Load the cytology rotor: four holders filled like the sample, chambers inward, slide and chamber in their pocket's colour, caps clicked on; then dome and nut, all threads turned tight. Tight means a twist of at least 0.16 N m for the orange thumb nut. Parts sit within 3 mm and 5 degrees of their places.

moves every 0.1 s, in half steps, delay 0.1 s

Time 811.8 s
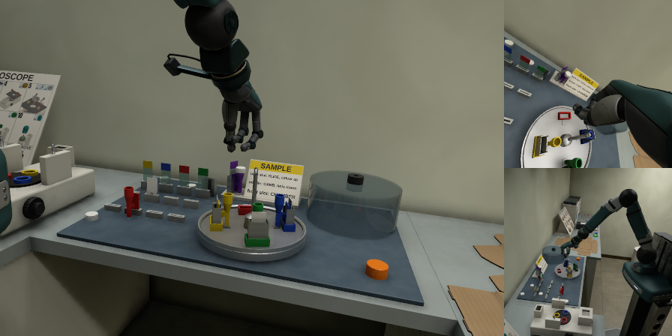C515 R496536416503600498551500586000t539551618i519532597m505542612e451418342

R476500562493548542500i500498493
R476502559491550539500i500498493
R476502559487552537500i500498493
R476502562485554533500i500499493
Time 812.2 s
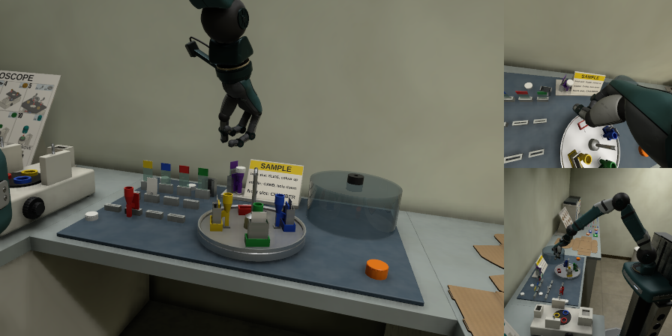C515 R489536431467594499576527559000t539551618i519531592m505545616e453424351

R475506565484556529500i500499493
R472514564482556526500i500499493
R471524565479556522500i500499493
R473542561478554518500i500499493
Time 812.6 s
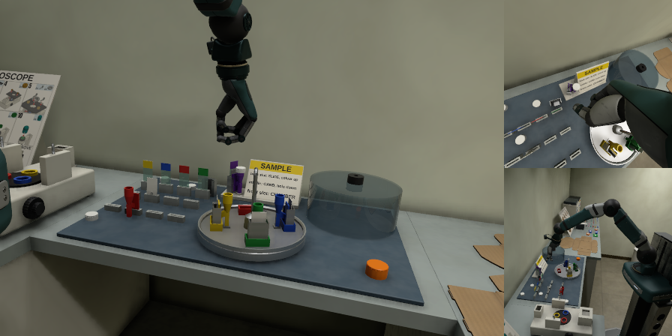C515 R483537445447585505584551521000t539551618i519532589m505545616e454435362

R479556552481548514500i500499493
R488558531486534508500i500499493
R494550512492520503500i500499493
R498528501i500499493
